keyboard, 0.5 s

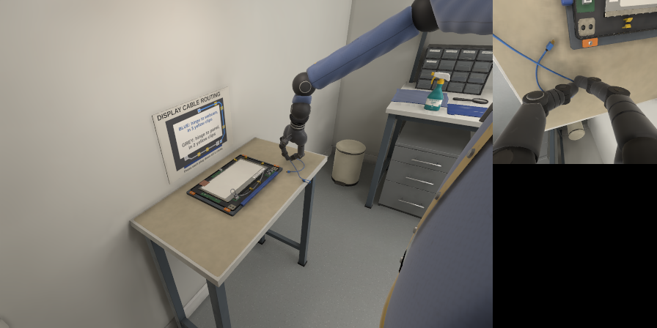R 180 605 1031, -6 96 27, -68 -24 70, 17, tips 0 -5 175, 15 8 176, -15 61 178. Base. Camera 1468, -3 52 85, 100 5 0

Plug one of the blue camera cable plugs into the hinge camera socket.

> x2
